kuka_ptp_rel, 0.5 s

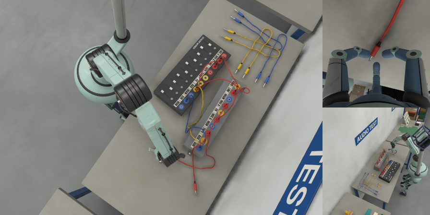R joints 22 35 101 0 47 74, 413 -189 874, -17 2 -99, -12 -99 0, 30, tips 0 -23 133, 20 12 133, -19 12 132. Torso joints 277. Base. Camera 433 -218 2143, -11 17 -98, 84 54 0

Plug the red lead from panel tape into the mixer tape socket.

PTP_REL {A1 -0.06, A2 -1.99, A3 -2.42, A4 -0.40, A5 5.86, A6 0.53}
GRIP(29.7)
